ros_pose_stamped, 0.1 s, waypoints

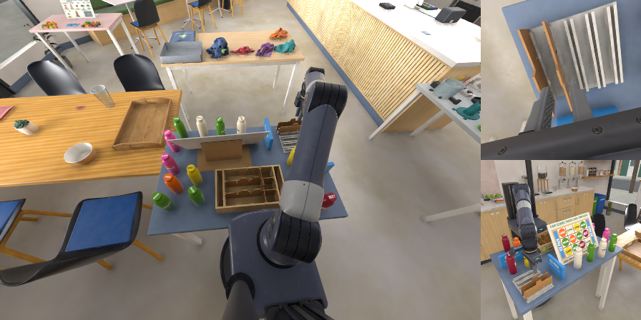R 654 -247 986, -1 1 -100, -100 -3 1, 24. Base. Head -6 57. Camera 12 145 1602, 54 -6 -84, -11 -99 0
pose: {position: {x: 0.6543, y: -0.2474, z: 0.9864}, orientation: {x: 0.717, y: -0.697, z: -0.008, w: 0.001}}
gripper: {position: 0.0243}
base: {forward: 0.0000, left: 0.0000, turn_left: 0.000}
head: {pan: -0.108, tilt: 0.999}

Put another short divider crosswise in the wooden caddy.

pose: {position: {x: 0.6573, y: -0.2503, z: 0.9696}, orientation: {x: 0.717, y: -0.697, z: -0.003, w: 0.001}}
base: {forward: 0.0005, left: -0.0001, turn_left: -0.001}
head: {pan: -0.122, tilt: 0.986}
